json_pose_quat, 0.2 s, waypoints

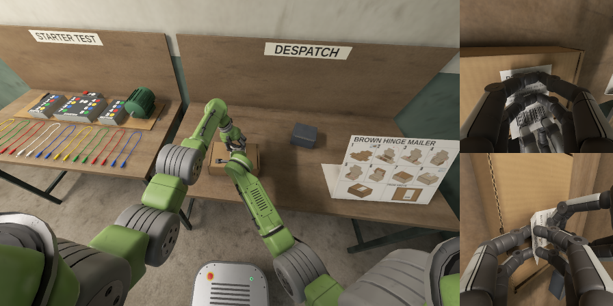R 576 -10 904, 67 0 -74, 74 -1 67, 0, tips 18 -11 144, 18 3 142, -18 5 142, -18 -9 144. L 643 -17 895, -2 -41 -91, -1 -91 41, 0, tips 18 8 145, 18 -4 143, -18 -6 144, -18 7 146. Base. Camera 107 4 1562, 61 3 -80, 5 -100 0
{"right": {"position": [0.576, -0.010, 0.904], "rotation": [0.255, 0.663, 0.656, 0.255], "gripper": 0.000, "thumb": [0.018, -0.011, 0.144], "index": [0.018, 0.003, 0.142], "middle": [-0.018, 0.005, 0.142], "ring": [-0.018, -0.009, 0.144]}, "left": {"position": [0.643, -0.017, 0.895], "rotation": [0.209, 0.978, -0.009, -0.009], "gripper": 0.000, "thumb": [0.018, 0.008, 0.145], "index": [0.018, -0.004, 0.143], "middle": [-0.018, -0.006, 0.144], "ring": [-0.018, 0.007, 0.146]}, "base": [0.000, 0.000, 0.000]}

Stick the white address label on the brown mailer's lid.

{"right": {"position": [0.576, -0.010, 0.905], "rotation": [0.256, 0.664, 0.653, 0.258], "gripper": 0.005, "thumb": [0.018, -0.015, 0.145], "index": [0.018, 0.008, 0.144], "middle": [-0.018, 0.010, 0.144], "ring": [-0.018, -0.011, 0.145]}, "left": {"position": [0.641, -0.016, 0.890], "rotation": [0.208, 0.978, -0.013, -0.014], "thumb": [0.018, 0.006, 0.145], "index": [0.018, -0.006, 0.145], "middle": [-0.018, -0.003, 0.144], "ring": [-0.018, 0.004, 0.145]}}
